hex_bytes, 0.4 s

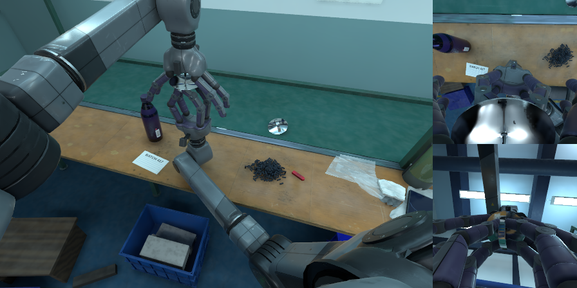R -84 300 544, -9 -100 3, 92 -9 -38, 2, tips 22 -14 175, 22 7 171, -22 8 171, -22 -11 173. L -87 363 550, -3 100 1, 96 4 -29, 151, tips 22 115 156, 22 -116 159, -22 -116 159, -22 116 159. Camera 640, 0 69 72, 100 0 0

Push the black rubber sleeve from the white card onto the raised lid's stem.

800800800800800800FFF8008008008008008008008008008008008007A67E48058377F87FF000800800800800800800800800800800800800
